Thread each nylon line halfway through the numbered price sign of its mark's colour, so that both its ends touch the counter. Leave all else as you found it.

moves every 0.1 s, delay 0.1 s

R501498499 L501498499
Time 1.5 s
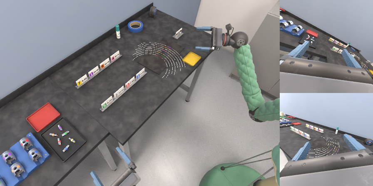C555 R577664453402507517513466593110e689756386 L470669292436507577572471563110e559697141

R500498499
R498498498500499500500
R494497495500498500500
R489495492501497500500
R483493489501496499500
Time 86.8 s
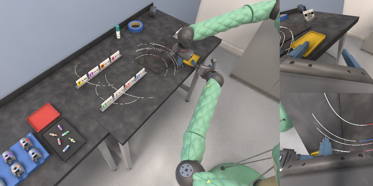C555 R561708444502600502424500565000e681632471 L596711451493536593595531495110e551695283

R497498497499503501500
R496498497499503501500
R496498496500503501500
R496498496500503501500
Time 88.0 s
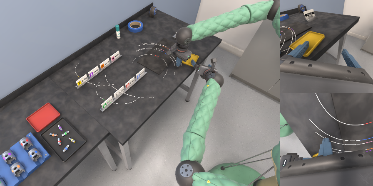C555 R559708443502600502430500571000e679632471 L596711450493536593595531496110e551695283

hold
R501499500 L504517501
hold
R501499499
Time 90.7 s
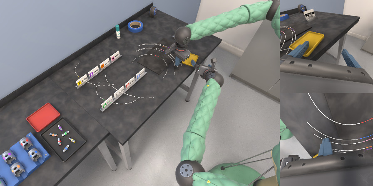C555 R557707444502600502436500577000e677633471 L595711450492536593595532496110e551695283

R495497498499503502500
R495497499499504502500
R495497499500503502500
R495497498500502502500
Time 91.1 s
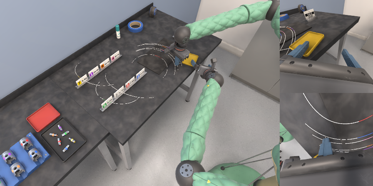C555 R557707445502600501441500581000e677633471 L595711450492536593595532496110e551695283

hold
hold
R496497497498499504500
R497496497496499506500
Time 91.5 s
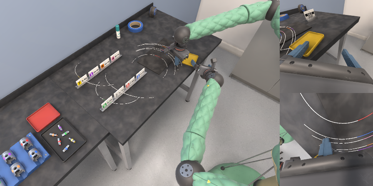C555 R557707445502600502442500581000e677633471 L595711450492536593595532496110e551695283

R499495497494498509500
R501495497493497510500
R501495497492496511500
R502495498491496512500
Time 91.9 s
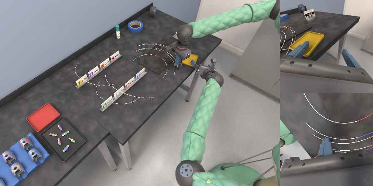C555 R557706444493600494439500579000e684630470 L595711450492536593595532496110e551695283

R502494498491496513500
R502494498490495513500 L505517501
R503494498489495513500
R504494500489494512500
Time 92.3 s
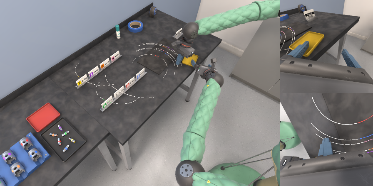C555 R558705444477595480434500575000e694627469 L595711450492536593595532496110e551695283

R504495500490494511500
R504494500489493511500
R505495500489493511500
R505494500489492510500
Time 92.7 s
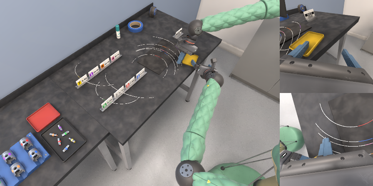C555 R559703444466586463428501569000e702625467 L596711451493536593595532496110e551695283

R505495500489492510500
R505495500488491510500e505506499
R506495500488491509500e502508500
R505495501488490508500
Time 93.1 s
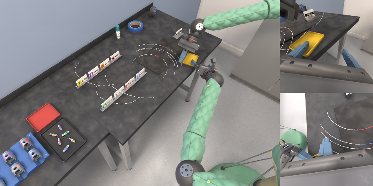C555 R561701444460574446420500560000e705627466 L596711451493536593595532495110e551695283

R504495501490492507500
R504497500491493506500
hold
hold
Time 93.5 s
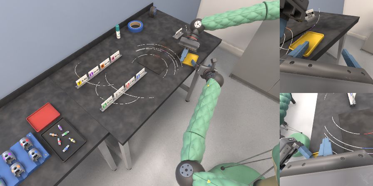C555 R563700444460562432414500551000e704628466 L596711451493536593595532495110e551695283

R500498499500500500500
hold
hold
R501499500
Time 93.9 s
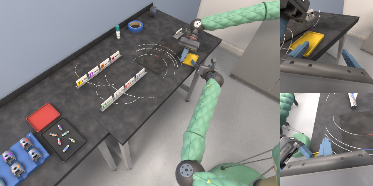C555 R563700444460561432414500550000e704628466 L596711451493536593595532495110e551695283

hold
hold
hold
hold
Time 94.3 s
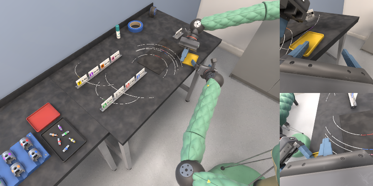C555 R563700444460561432414500550000e704628466 L596711451493536593595531495110e551695283

hold
hold
hold
hold
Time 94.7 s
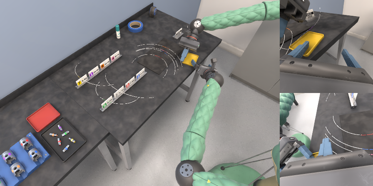C555 R563700444460561432414500551000e704628466 L596711451493536593595532495110e551695283

hold
hold
hold
hold
